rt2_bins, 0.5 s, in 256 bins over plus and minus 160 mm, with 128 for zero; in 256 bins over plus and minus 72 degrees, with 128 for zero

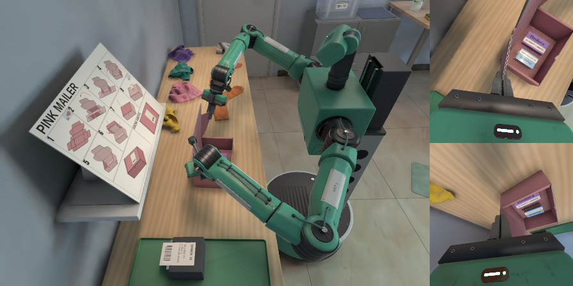R 587 -24 971, 29 37 -88, -87 48 -8, 2. L 598 322 971, 28 -44 -85, -91 -41 -8, 2. Base. Camera 448 939 1734, 9 -71 -70, -100 -7 -5

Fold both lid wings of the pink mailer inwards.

0 121 139 124 133 124 92 254 126 118 125 123 124 161 255 128 128 128
